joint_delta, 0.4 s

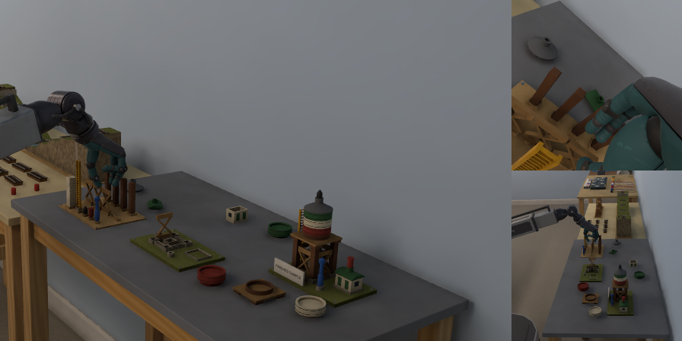R joints -4 104 108 -7 -67 11, 731 47 89, -1 0 -100, 99 -11 -1, 25, tips 14 28 122, 23 68 123, 6 67 123, -8 32 78, -18 32 71. Torso joints 512. Base. Camera -337 -1490 678, 69 67 -28, 70 -71 5

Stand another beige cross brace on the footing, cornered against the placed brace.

R501490497500510501487t501506500i500493499m500494500r500500500l500500500
